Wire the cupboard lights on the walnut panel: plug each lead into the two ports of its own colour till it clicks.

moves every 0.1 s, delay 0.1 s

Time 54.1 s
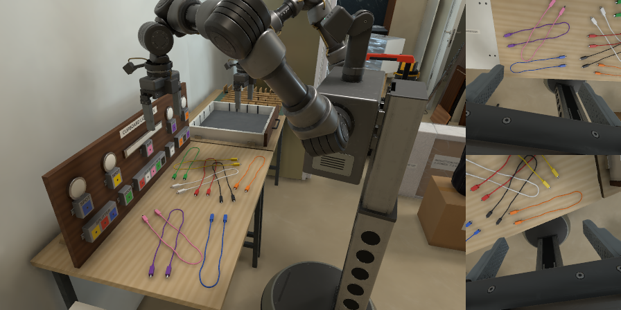C529 R511611549500600500545500590110e570510567 L452587446500600500545500589110e501520406

hold
R500498500 L500498500
R500493500e500493500 L500493500e500493500
R500487500e500486500 L500486500e500486500
R501480500e500480500 L501480500e500480500
R501475500e502478500 L501475500e501477501
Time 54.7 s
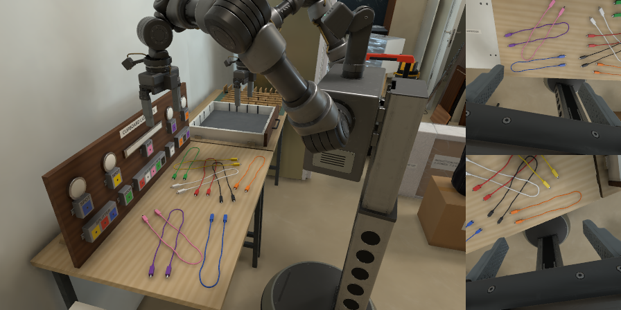C529 R511607549500600500545500590110e570508566 L452583446500600500545500590110e501517407

R501473500e502477500 L501473500e502476502
R500476500e501478500 L500475500e501477502
R500478500e500478500 L500478500e500478501
R500479500e500478500 L500480500e499479500
R500479500e500478500 L500479500e500479500
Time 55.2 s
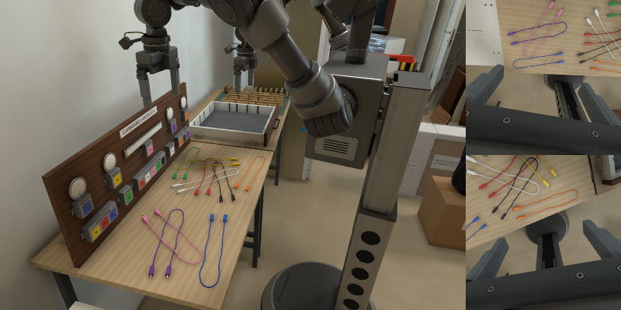C529 R511594549500600500545500590110e571496566 L452570446500600500545500590110e502505407

R500478500e500478500 L500478500e500478500
R500479500e499478500 L500478500e500478500
R500478500e500478500 L501478500e500478500
R500478501e500478500 L500478500e500478500
R500479500e500478500 L500479500e500479499
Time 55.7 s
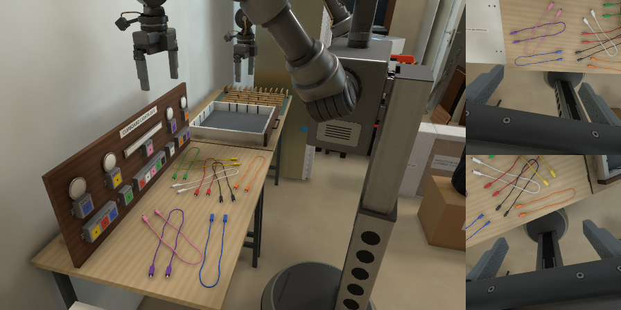C529 R511583549500600500545500590110e571485566 L452559446500600500545500590110e502494407

R500479500e500478500 L500479500e499479499
R500479500e499478500 L500479500e499479499
R501483500e497480501 L500483500e498481497
R501490500e497486501 L501490500e498487497
hold
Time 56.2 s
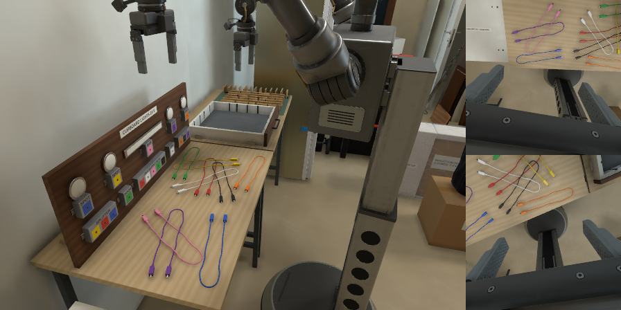C529 R511573549500600500545500590110e570474566 L452549446500600500545500589110e501483407

hold
hold
hold
hold
hold
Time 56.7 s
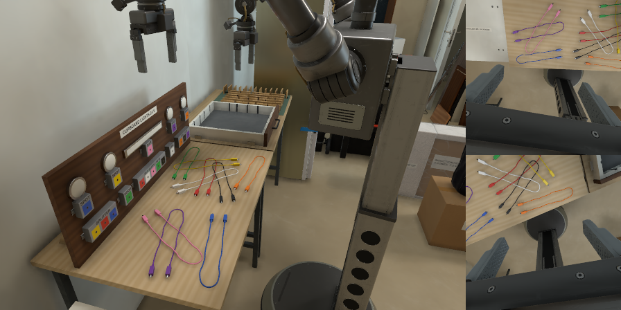C529 R511573549500600500545500590110e570472567 L452549446500600500545500589110e501482406

L500499500 B500500506
B500500520
B500500537
R499499497 L500500497 B500500551
B500500560
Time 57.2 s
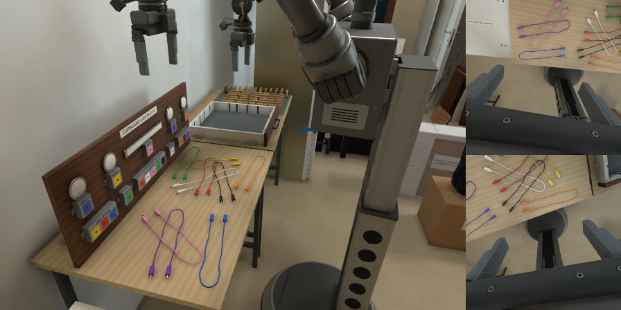C529 R507573542500600500538500593110e565472565 L455549435500600500538500593110e505482401

L501500496 B500500568
B500500571
R501500500 B500500569
B500500562
B500500553
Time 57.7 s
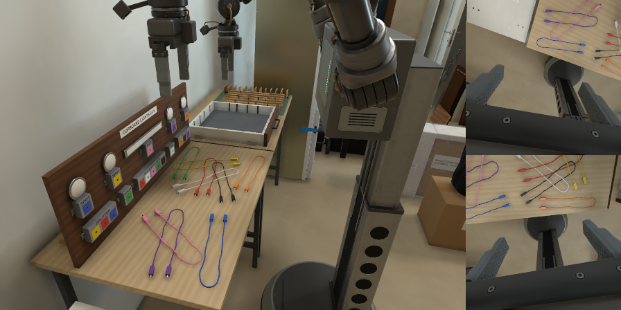C529 R495573515500600500513500599110e546472552 L472549398500600500513500599110e528482379

R500500502 B500500541
B500500525
R500500503 L499499503 B502500510
R500500504 L498499504 B511500501
B525500499
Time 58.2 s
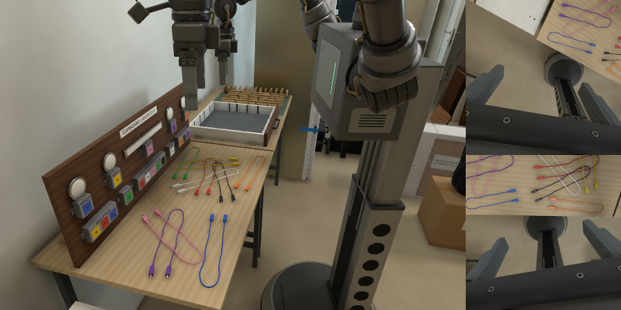C529 R492573503500600500503500600110e537472544 L481549384500600500503500600110e542482370

B535500499
B534500499
B523500499
hold
hold
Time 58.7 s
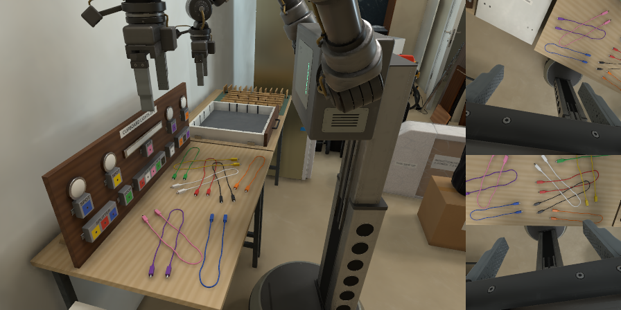C529 R473574504501600500503500600110e523472545 L461550386501600500503500600110e527482371

hold
hold
hold
hold
hold
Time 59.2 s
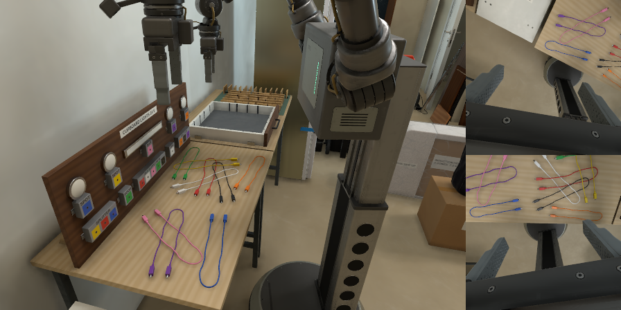C529 R480571504499600500503500600110e523472545 L469547386499600500503500600110e527482371

hold
hold
hold
R508499503500504501500e495503506 L508497501
R502504505500510501496e490506513
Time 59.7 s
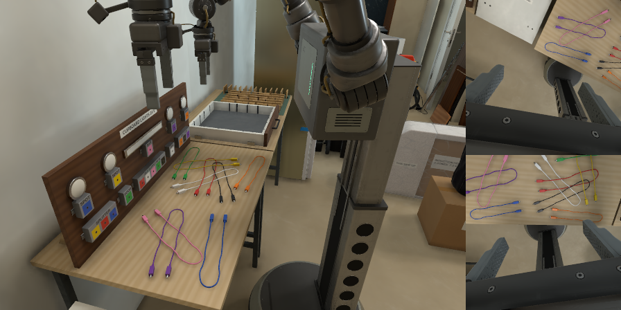C529 R477573504500600500503500600110e522472545 L466548386500600500503500600110e527482371

R497511508500518501500e485510520 L495502500
R496514511500524501493e481514524
R500515514500530501500e478518527
R505514516501534502496e482516522
R507515517502536503500e488511514
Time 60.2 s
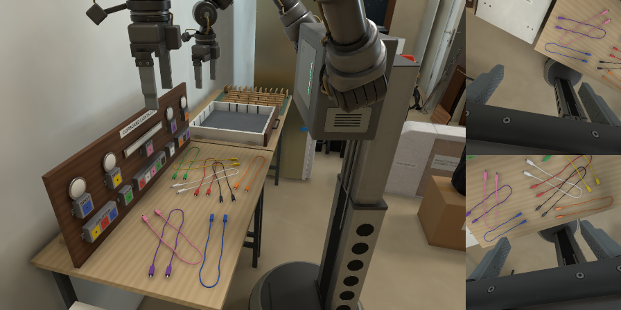C529 R477579509498600501542500591099e515478555 L465549386500600500503500600110e527482371

R505515516502535503497e492508509
R502516515502535502500e492508507
R500517516502536501496e492509506
R500517517502536501500e492509506
R501517517502536501497e490511507
